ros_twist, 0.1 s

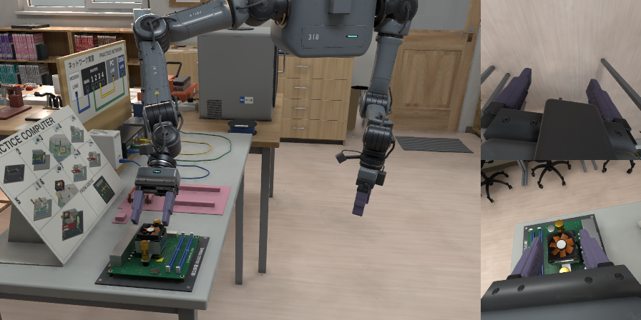R 513 -629 883, 75 -28 -60, -35 -94 0, 60. L 390 -17 779, 1 -12 -99, 77 -63 9, 94. Base. Camera 1375 -647 1360, -90 24 -37, 25 97 1

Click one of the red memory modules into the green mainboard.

right_twist: {linear: {x: -0.188, y: 0.013, z: 0.031}, angular: {x: 0.00, y: 0.00, z: 0.00}}
right_gripper: {position: 0.060}
left_twist: {linear: {x: 0.000, y: 0.000, z: 0.000}, angular: {x: 0.00, y: 0.00, z: 0.00}}
left_gripper: {position: 0.094}
cmd_vel: {linear: {x: 0.000, y: 0.000}, angular: {z: 0.00}}
